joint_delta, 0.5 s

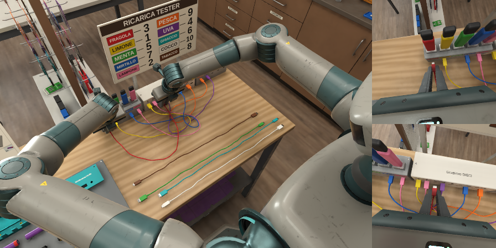R joints 87 13 -108 82 -114 65 -103, 745 -22 51, 39 0 -92, 2 -100 1, 15. L joints 89 38 -109 91 -115 59 -114, 747 240 53, 40 1 -92, 2 -100 0, 11. Torso joints 792. Base. Camera 89 318 876, 49 -35 -80, -57 -82 1

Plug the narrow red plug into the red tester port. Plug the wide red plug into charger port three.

R497490503467510494476485 L497489502474509495485489 B500500500
